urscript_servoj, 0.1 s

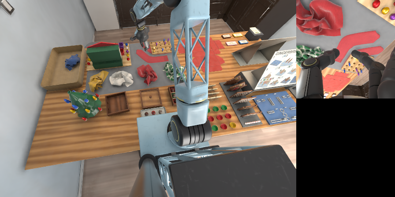R joints -1 39 13 90 -22 48 4, 815 102 1000, 12 -12 -99, 92 38 7, 32, tips 0 -29 176, 30 123 158, 0 26 178, -30 125 157. Torso joints 526. Base. Camera 1 194 1655, 43 -7 -90, -15 -99 0
servoj([-0.0252, 0.6880, 0.2322, 1.5705, -0.3923, 0.8349, 0.0735])
rq_move(202)
set_thumb([0.000, -0.029, 0.176])
set_index([0.030, 0.123, 0.158])
set_middle([0.000, 0.026, 0.178])
set_ring([-0.030, 0.125, 0.157])
set_torso([0.526])
set_base([0.000, 0.000, 0.0000])

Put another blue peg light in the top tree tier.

servoj([0.0531, 0.7638, 0.2387, 1.4933, -0.3832, 0.8252, -0.0293])
rq_move(201)
set_thumb([0.000, -0.030, 0.176])
set_index([0.030, 0.125, 0.156])
